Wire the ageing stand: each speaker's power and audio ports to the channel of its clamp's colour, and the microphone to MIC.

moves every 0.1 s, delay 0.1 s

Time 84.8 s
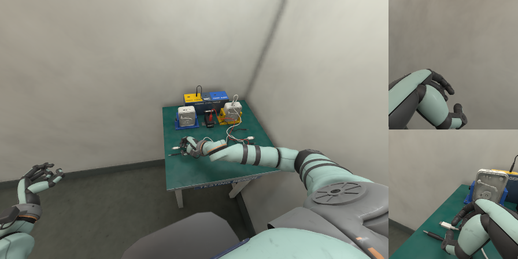C550 R491638334434574488479497598005t515527590i515552592m505536563e596597299 L401604297539519590591504460012t514478591i515444592m505464562e431621183 E479545

hold
hold
hold
hold
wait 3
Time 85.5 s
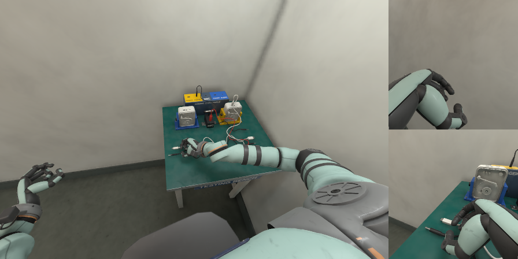C550 R491639333434574487480500598005t515527590i515552592m505536563e596596299 L401604297539519590592504460012t514478591i515444592m505464562e431621183 E479545

R493506499499500501500
R488513499499501501500
R490514499
R494512498500501500500
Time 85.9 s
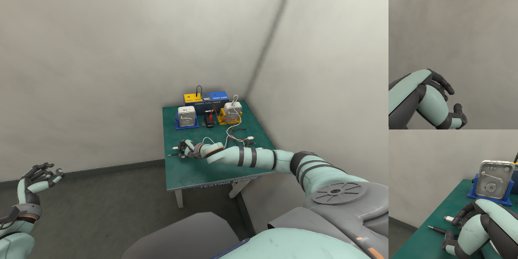C550 R488643333433573486481500598005t515527590i515552592m505536563e594599299 L401604297539519590592504460012t514478591i515444592m505464562e431621183 E479545

R497509498
R499507499
hold
R500502500
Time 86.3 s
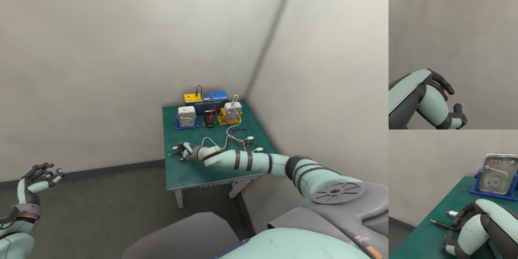C550 R486647333433573487481500598004t515527590i515551591m505536563e591603297 L401604297539519590592504460012t514478591i515444592m505464562e431622183 E479545

Ri499502501
Rt500503501i500499501
Rt499505501i500496501
hold
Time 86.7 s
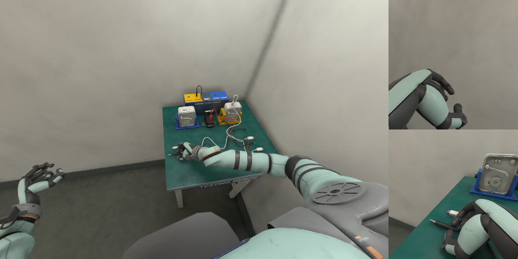C550 R486647333433573487481500598001t516529591i515549591m505536562e591603297 L401604297539519590592504460012t514478591i515444592m505464562e431622183 E479545

Rt499504500i500496501
Rt499503500i500496501
Rt499503500i501496500
Rt499501499i500498499
